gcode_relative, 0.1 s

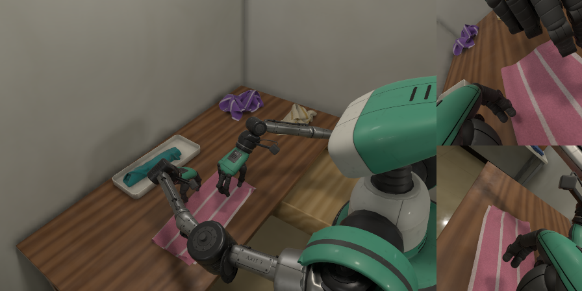R 489 -83 885, 1 6 -100, 26 96 6, 45, tips 15 17 124, 24 77 125, 6 76 125, -10 40 66, -21 39 59. L 626 -23 837, 1 -4 -100, -8 100 -4, 45, tips 15 -17 124, 24 -77 125, 6 -76 126, -10 -40 66, -21 -39 60. Base. Camera 50 593 1708, 46 -63 -62, -83 -56 -4

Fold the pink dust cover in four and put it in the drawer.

T1 G91 G1 X0.3 Y4.5 Z-3.9 A-0.2 B0.1 C1.2 S44.7
T2 G91 G1 X0.1 Y0.1 Z-1.6 A0.0 B0.0 C-0.2 S44.8
